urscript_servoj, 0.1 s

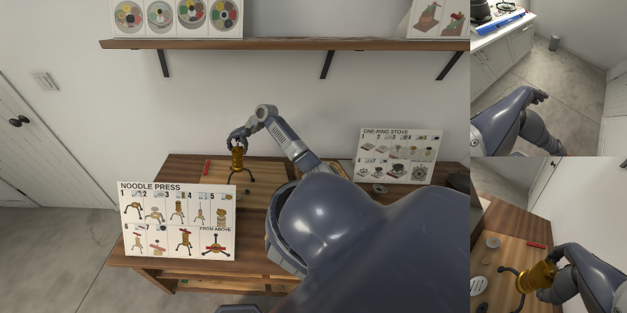R joints 80 69 -60 75 77 -78 -29, 491 -506 225, 0 -1 -100, 97 24 -1, 54, tips 14 12 125, 24 81 125, 6 81 125, -10 40 59, -21 40 54. L joints 99 85 -41 110 81 -106 107, 365 458 433, 61 -37 -70, -10 -91 40, 96, tips 15 12 123, 21 -106 124, 4 -106 125, -13 -107 122, -28 -104 102. Torso joints 597. Base. Head -47 40. Camera 90 -62 688, 52 -56 -64, -73 -69 0
servoj([1.3890, 1.1984, -1.0507, 1.3013, 1.3472, -1.3618, -0.5060]) # right
rq_move(111) # right
set_thumb([0.014, 0.012, 0.125]) # right
set_index([0.024, 0.081, 0.125]) # right
set_middle([0.006, 0.081, 0.125]) # right
set_ring([-0.010, 0.040, 0.059]) # right
set_little([-0.021, 0.040, 0.054]) # right
servoj([1.7249, 1.4849, -0.7126, 1.9162, 1.4172, -1.8528, 1.8656]) # left
rq_move(0) # left
set_thumb([0.015, 0.012, 0.123]) # left
set_index([0.021, -0.106, 0.124]) # left
set_middle([0.004, -0.106, 0.125]) # left
set_ring([-0.013, -0.107, 0.122]) # left
set_little([-0.028, -0.104, 0.102]) # left
set_torso([0.597])
set_base([0.000, 0.000, 0.0000])
set_head([-0.8142, 0.7001])

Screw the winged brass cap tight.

servoj([1.4245, 1.1824, -1.1225, 1.4797, 1.0760, -1.3072, 0.0397]) # right
rq_move(149) # right
set_thumb([0.017, 0.042, 0.118]) # right
set_index([0.022, 0.067, 0.123]) # right
set_middle([0.006, 0.067, 0.122]) # right
set_ring([-0.010, 0.040, 0.057]) # right
set_little([-0.021, 0.041, 0.053]) # right
servoj([1.7222, 1.4874, -0.7130, 1.9138, 1.4170, -1.8529, 1.8668]) # left
set_base([0.000, 0.000, 0.0001])
set_head([-0.8126, 0.7001])
